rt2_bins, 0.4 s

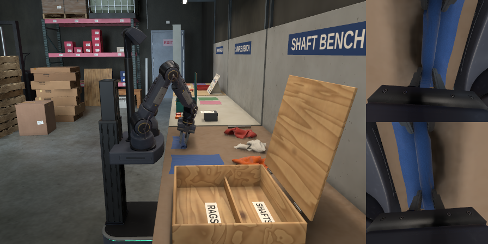R 307 -64 825, -22 0 -98, 98 0 -22, 26. L 307 78 825, -22 0 -98, -98 -1 22, 26. Base. Camera 295 -1817 1374, 1 97 -23, 100 -1 -1

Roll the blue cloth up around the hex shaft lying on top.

0 123 127 128 128 76 128 255 123 129 129 129 77 128 255 128 128 128
